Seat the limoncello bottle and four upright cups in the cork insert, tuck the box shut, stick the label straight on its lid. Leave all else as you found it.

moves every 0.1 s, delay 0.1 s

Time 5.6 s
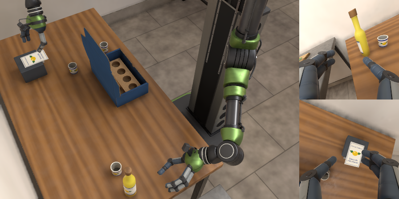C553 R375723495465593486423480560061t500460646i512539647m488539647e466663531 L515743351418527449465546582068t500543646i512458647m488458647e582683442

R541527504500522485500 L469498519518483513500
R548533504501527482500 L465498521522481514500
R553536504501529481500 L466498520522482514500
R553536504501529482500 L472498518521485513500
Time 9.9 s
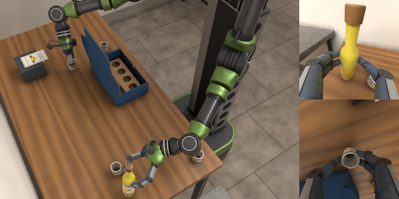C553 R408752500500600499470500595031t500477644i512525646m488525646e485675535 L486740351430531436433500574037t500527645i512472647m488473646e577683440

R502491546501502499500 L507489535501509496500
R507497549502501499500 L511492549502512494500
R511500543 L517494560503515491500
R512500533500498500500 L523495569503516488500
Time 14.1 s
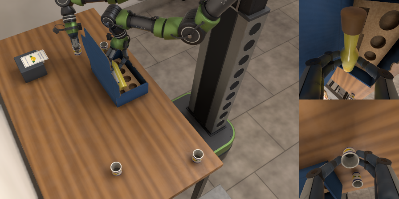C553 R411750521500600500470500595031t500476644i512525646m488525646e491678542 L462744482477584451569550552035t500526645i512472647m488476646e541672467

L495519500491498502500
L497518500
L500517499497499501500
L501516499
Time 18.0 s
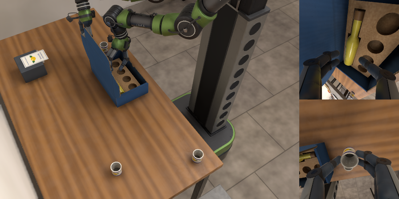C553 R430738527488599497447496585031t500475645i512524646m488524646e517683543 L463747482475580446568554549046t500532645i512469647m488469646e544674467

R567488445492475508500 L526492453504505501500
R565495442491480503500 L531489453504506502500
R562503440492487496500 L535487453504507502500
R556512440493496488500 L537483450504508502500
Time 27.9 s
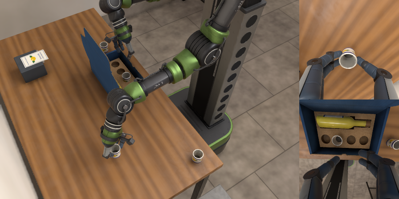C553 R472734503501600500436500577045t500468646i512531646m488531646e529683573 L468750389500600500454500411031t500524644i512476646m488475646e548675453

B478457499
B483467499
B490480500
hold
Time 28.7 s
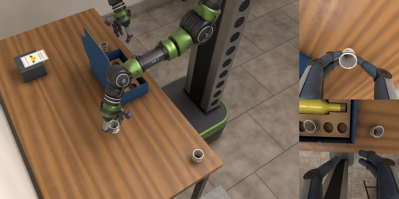C553 R470734521501600500436500577045t500468646i512531646m488531646e527683589 L466751408500600500454500411031t500524644i512476646m488475646e546675469

hold
hold
hold
hold
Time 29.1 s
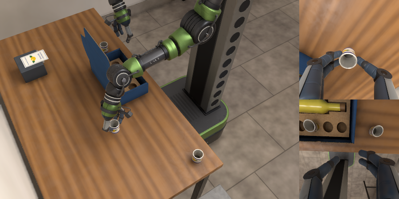C553 R470734523501600500436500577045t500468646i512531646m488531646e527683589 L466750409500600500453500412031t500524644i512476646m488475646e546675470

hold
hold
hold
R499501503499495503500t500498500i500502500m500502500 L506495502501502497500
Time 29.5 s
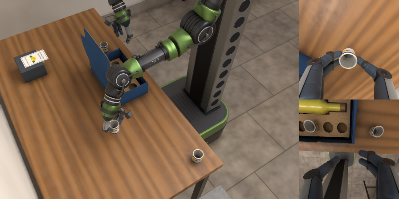C553 R470734522501600500436500577045t500468646i512531646m488531646e527683589 L466750409500600500453500411031t500524644i512476646m488475646e546675469

R497503504498490506500t500492500i500508500m500508500 L513491504503504494500
R494505505498482511500t500492500 L521483509505507491500
R491507506497474515500 L528477516506509490500
R489508506497465519500 L530472528507509491500
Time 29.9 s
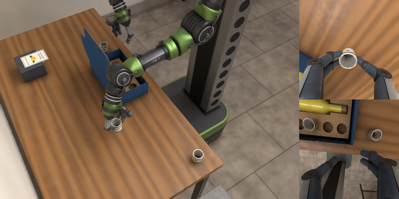C553 R468736524493600498426496567058t500462646i512537646m488537646e528683590 L471747410507600504449507414031t500524644i512476646m488475646e548676471

R486509506497459521500 L529470538506508494500
R485509505498455522500 L525469547504504499500
R484508505500453523500 L521470551502500504500
R484507504502452522500 L518470554500495509500
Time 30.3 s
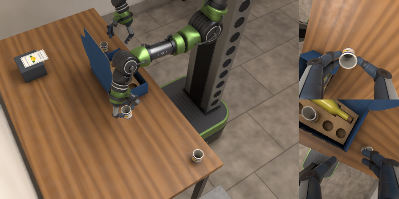C553 R463739525472595485406476526061t500460646i512539646m488538646e530683592 L480737423513599508443514419031t500524644i512476646m488475646e559681479

R484506504504451521500 L515471557499492512500
R484505505507451519500 L513476564500488513500
R484505506510451518500 L509485569502486512500t500482494i500518494m500519494
R483505508514451517500 L502506568505485504500
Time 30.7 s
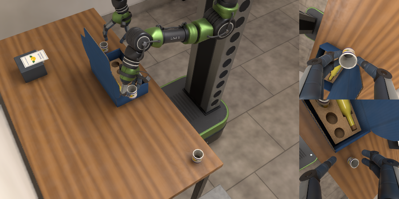C553 R456741526462588470416454471061t500460646i512539646m488538646e530683592 L484728443498600508450506414031t500524644i512476646m488475646e574684489

R483505510516451515500 L495526561507487497500
R485505510518451512500 L490538548508490490500
R486505509519451509500 L490539536507494488500
R489506509520451506500 L493531525505496489500
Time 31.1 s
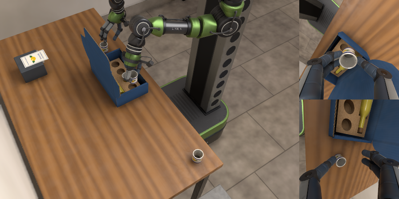C553 R451743529467587465456453424061t500460646i512539646m488538646e528683590 L483736463500599515463514408031t500524644i512476646m488475646e572683489

R491505509520451504500 L496522516503498491500
R492504510521451502500 L499511509
R493503510521451500500
R491502509522452498500
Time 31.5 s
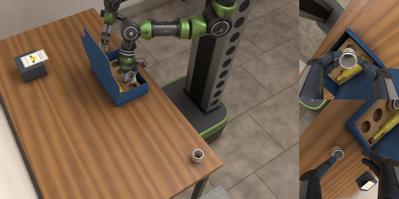C553 R447745532482594471510473404061t500460646i512539646m488538646e524683587 L481743469509598518467520408031t500524645i512476646m488475646e567683489

R491502509522454497500
R490501508520459496500
R491499507517465496500
R492499505513474497500
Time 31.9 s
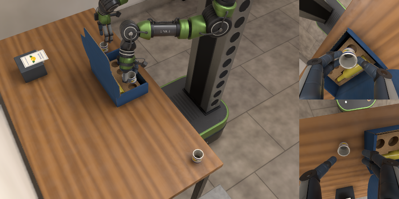C553 R444746536497599490558494419061t500460646i512539646m488538646e520684584 L481744469510598518467520408031t500524645i512476646m488475646e567683489

R494498504509482498500
R498499503505490499500
hold
R501499500
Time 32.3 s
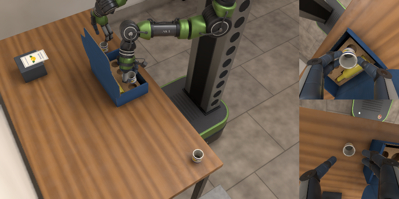C553 R442745537501600500574500432061t500460646i512539646m488538646e519684583 L481744469509598518467520408031t500524645i512476646m488475646e567683489

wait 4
R501499500
hold
hold
R500509500 L501507501501500499500
R500519501500500501500 L501515502
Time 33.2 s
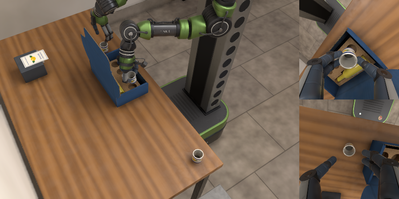C553 R442745537500600500574500432061t500460646i512539646m488538646e519684583 L481744469510598518467520408031t500524645i512476646m488475646e567683488

R500528501 L501521501501500499500
R500531501 L501522501
R500529501 L500519500
R501525501 L500514500
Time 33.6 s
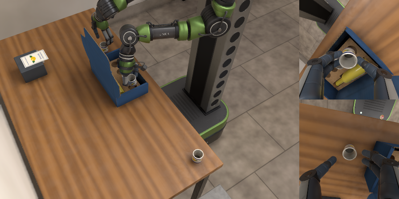C553 R442755537500600500574500433061t500460646i512539646m488538646e518684582 L481751469511597519468522408031t500524645i512476646m488475646e565683488

R501516501 L500510499
L500507499
L500504498
L499503497498500501500
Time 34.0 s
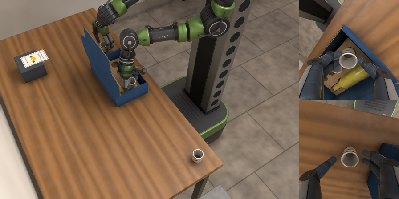C553 R442760537500600500574500433061t500460646i512539646m488538646e517684581 L481754469511597519468522408031t500524645i512476646m488475646e565683488

L500504499495500503500
L501504502492500505500
L504505505490500506500
L504507506488500506500
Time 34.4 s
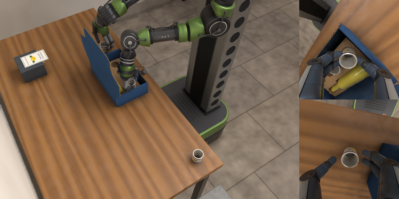C553 R442760537500600500574500433061t500460646i512539646m488538646e517684581 L480756468507599513467515407031t500524644i512476646m488475646e567683489

L504508506490500506500
L503507505492500504500
hold
L502502501498500501500
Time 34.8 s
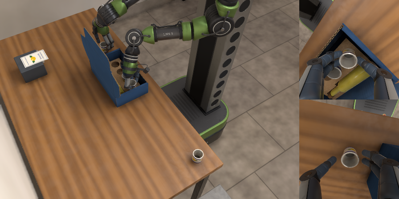C553 R442760537500600500574500432061t500460646i512539646m488538646e517684581 L481759470502600502466503406031t500524645i512476646m488475646e571683490

L501500500
hold
hold
hold
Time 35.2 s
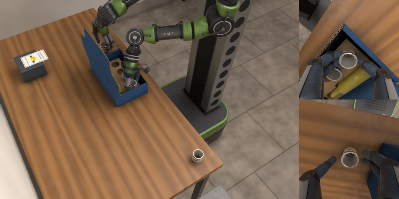C553 R442760537500600500574500432061t500460646i512539646m488538646e517684581 L481759470501600501466502406031t500524645i512476646m488475646e571683490

Rt500504500i500496500m500496500 Lt500486496i500513496m500514496
Rt500512500i500488500m500488500 Lt500495499i500505499m500505499
Rt500512500 Lt500501500i500499500m500499500
Rt500512500i500488500m500488500 Lt500502500i500498500m500498500
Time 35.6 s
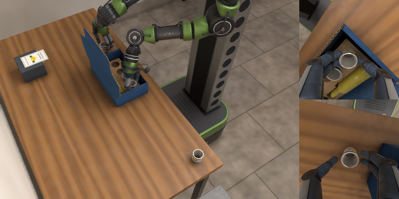C553 R442760537500600500574500432044t500469646i512530646m488530646e517684581 L481759470501600501466502406033t500525645i512475646m488475647e571683490

Rt500512500i500488500m500488500 Lt500503500i500497500m500497500
Rt500503499i500498500m500498500 Lt500503500i500496500m500496500
Rt500510496i500494498m500494498 Lt500505500i500495500m500496500
Rt500518493i500488496m500488496
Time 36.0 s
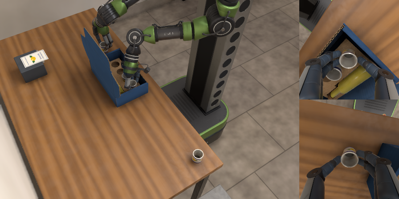C553 R442760537500600500574500433034t500474646i512526647m488526647e517684581 L481759470501600501466502406041t500529645i512471646m488471647e571683490

Rt500521492i500484495m500484495 Li500498500
Rt500520492i500482494m500482494
R501498500 L501498501
R501490500t500519493 L501490501
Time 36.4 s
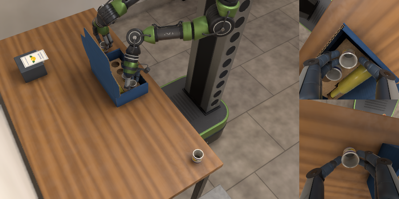C553 R442760537500600500574500432032t500477644i512525646m488525646e517684581 L481759470501600501466502406046t500532645i512469646m488469647e571683490

R501480499 L501481500
R502468497501499500500 L501470500
R504459493501496499500 L502466499500499500500
R508450485502492497500 L505470493500497499500
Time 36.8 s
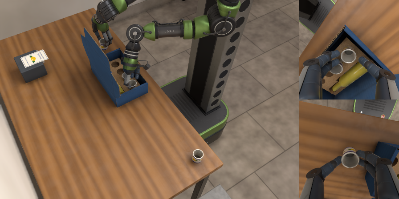C553 R442751536500600501575501433032t500477644i512525646m488525646e518684582 L481750470501600501467501406046t500532645i512469646m488469647e572683490

R513445475502487496500 L510479484501494498500
R519450458502484497500 L517489470501490496500
R524461443501482497500 L525495458502486494500
R526485438501479495500 L534499447503482492500
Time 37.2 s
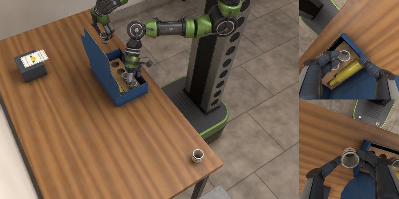C553 R448735524503600503585499447031t500477644i512525646m488525646e516683579 L486745461505600503477504403046t500532645i512469646m488469647e573683490

R526506442501477492500 L543501440504478491500
R523522456502476489500 L549502436504475491500
R519527471503478489500 L553503435503474492500
R514524485502483490500 L555502435501474493500
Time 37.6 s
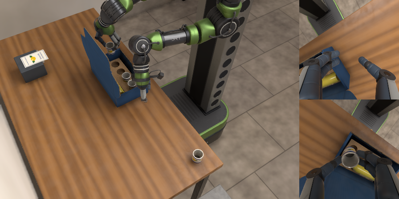C553 R456739507512599508595491472031t500477644i512525646m488525646e512682571 L502746440512599511505510401046t500532645i512469646m488469647e573683488

R509518493501488493500 L555501435499474495500
R505510497 L555500434497474497500
R502504499500497498500 L555499434495474499500
R501501500 L555499434493475500500
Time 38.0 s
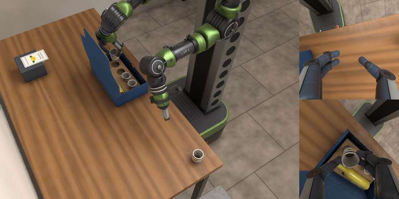C553 R458744505517598511597485482031t500477644i512525646m488525646e511682569 L521746418512598514535509407046t500532645i512469646m488469647e572683484

L555499435492475501500
L554499438491476502500
L551497441491477504500
L545497449491480504500
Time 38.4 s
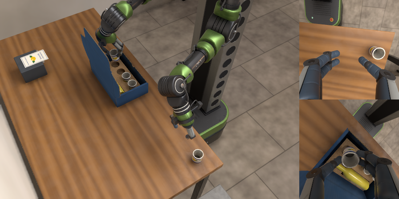C553 R458744505518598511597484482031t500477644i512525646m488525646e511682569 L539746396506599509560503420046t500532645i512469646m488469647e571683478

L537497458492484504500
Rt500518494m500482494 L528498470493488503500
L519498479495492503500
L511498489496495502500
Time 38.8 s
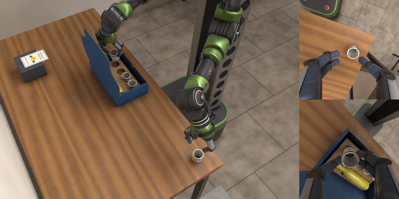C553 R458744505518598511597485482032t500476644i512525646m488525646e511682569 L549746384500600502572501431046t500532645i512469646m488469647e572682474

hold
L502499500499499500500
hold
L500499501
hold
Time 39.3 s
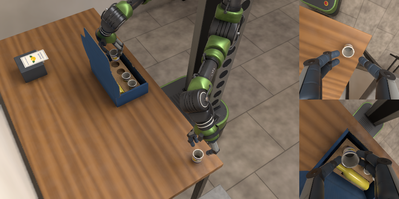C553 R458744505518598511597485482032t500476644i512525646m488525646e511682569 L551746382500600500574500433046t500532645i512469646m488469647e572682474

hold
hold
R500500502 L500499502
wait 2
R499506503499500498500 L499508501t500508500i500492500m500492500
R497514503499500497500 L498518500
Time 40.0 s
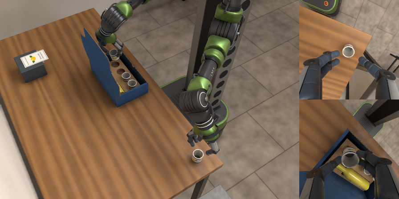C553 R458744505518598511597484482032t500476644i512525646m488525646e511682569 L550746382500600500574500433048t500533645i512468646m488468647e572682473

R497520503499500497500 L498527500
R499521501 L498530500
R500518501 L499529501
R500514501 L500524501
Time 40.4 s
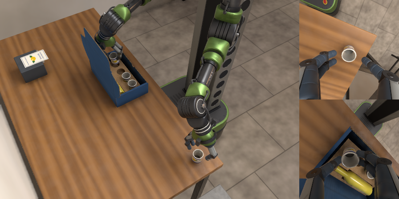C553 R457751506521597511597481482032t500476644i512525646m488525646e510682568 L550756382500600500574500433061t500540645i512462646m488462647e571681471

R500510501 L501515502
R499507500
R498505500499500501500
R497504499498500502500
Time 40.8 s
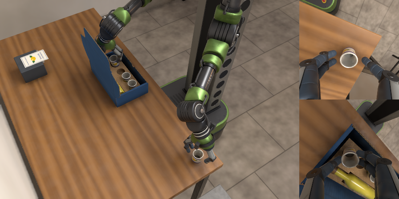C553 R457755505521597510597481482032t500476644i512525646m488525646e509682568 L550760382500600500574500433061t500540645i512462646m488462647e570681471

R499504500497500505500 L500499501500501499500
R501504502495500508500
R504505504494500510500
R506506506493500511500
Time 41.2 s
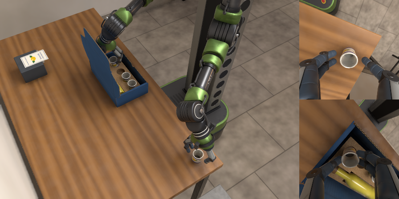C553 R457756505513599506598488483032t500476644i512525646m488525646e512682571 L550760382501600500573500432061t500540645i512462646m488462647e570681471

R506507505494500510500
R505507504495500507500
R503505502497500504500
hold
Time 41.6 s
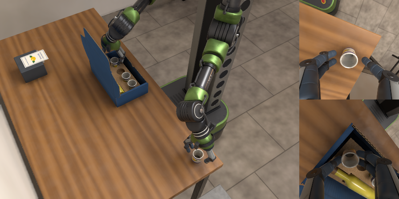C553 R458759506504600500599496484032t500476644i512525646m488525646e516683576 L550760382501600500573500432061t500540645i512462646m488462647e570681470

hold
hold
Rt500514496i500486496m500486496 Lt500496500i500504500m500504500
Rt500505499i500495499m500495499 Lt500488500i500512500m500512500
Rt500499500i500501500m500501500 Li500512500m500512500
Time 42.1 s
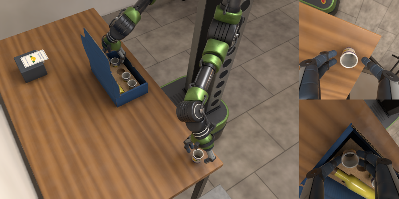C553 R458759506503600499599497483032t500475645i512525646m488525646e516683577 L550760382501600500573500432054t500536645i512465647m488465647e570681470

Rt500498500i500502500m500502500 Lt500488500i500512500m500512500
Rt500497500i500503500m500503500 Lt500489500i500512500m500512500
Rt500497500i500504500m500504500 Lt500497499i500502499m500503499
Lt500491497i500506498m500507497
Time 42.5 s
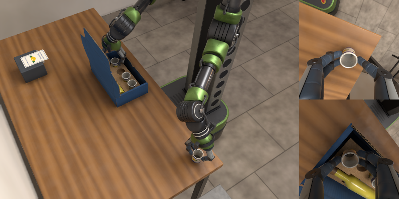C553 R458759506503600499599496483039t500472645i512529646m488528646e516683577 L550760382501600500573500432034t500526646i512476647m488475647e570681470

Rt500497500i500502500 Lt500483493i500512495m500513495
R500498501 L501498501t500480493i500515496m500516495
R500490501t500498500 L501490501t500480493i500516495m500517495
R500480502t500498500 L500481501
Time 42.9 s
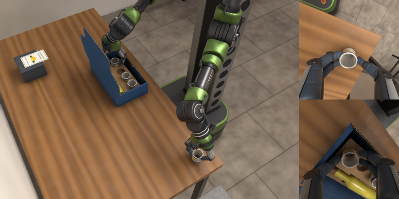C553 R458758506503600499599496484043t500470645i512530646m488530646e516683577 L550759382501600500573500432031t500524644i512476646m488475646e570681471

R500467502499501500500 L499476502
R498457502497501498500 L496476504
R493451503492503494500 L487480509500502500500
R486448505485505489500 L476484516499505500500
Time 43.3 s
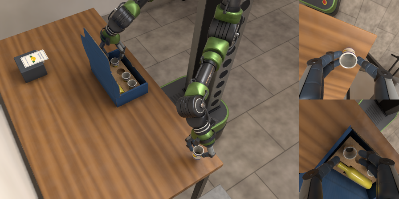C553 R457745506506600496598494482045t500468645i512530646m488530646e517683579 L548752383501600500573500432031t500524644i512476646m488475646e571682473

R478442507476507485500 L463487526499508499500
R474436508468509484500 L454488536499511498500
R475438507464515485500 L446487547498513498500
R480444505463522485500 L443487554498515498500
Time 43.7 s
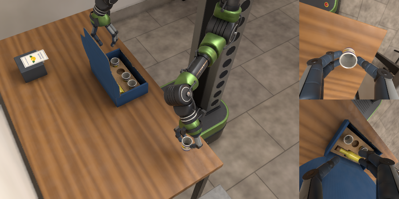C553 R450725507521590462593470478045t500468645i512530646m488530646e518684582 L533748393503600498564497424031t500524644i512476646m488475646e570682478

R484453501464528484500 L444486560498516499500
R486461499466532482500 L445486562499517500500
R486468499468534480500 L446486564500518500500
R484473500471535478500 L446486564501519500500
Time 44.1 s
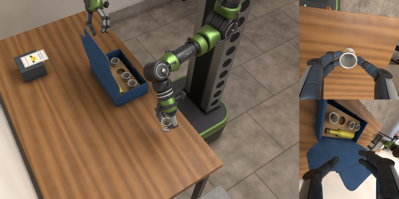C553 R444710506516562423573440466045t500468645i512530646m488530646e521684585 L514743414504600495548494413031t500524644i512476646m488475646e572683485

R482477502473535476500 L447486564502521501500
R479480504475535475500 L447485563504522501500
R474480504478532475500 L447485564505524501500
R470479500484527477500 L447485564506525501500
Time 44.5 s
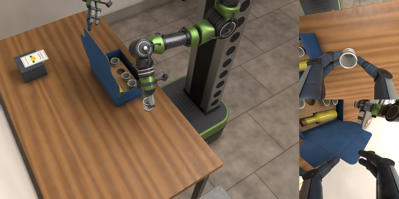C553 R436701506494535406536413466045t500468645i512530646m488530646e524684586 L495738435502600497525496403031t500524644i512476646m488475646e570683487

R470479490496513485500 L448486565507526501500
R473479480508498494500 L450488566508526501500
R481480475515487502500 L454492569509525502500
R489483476517483506500 L458498571509524502500
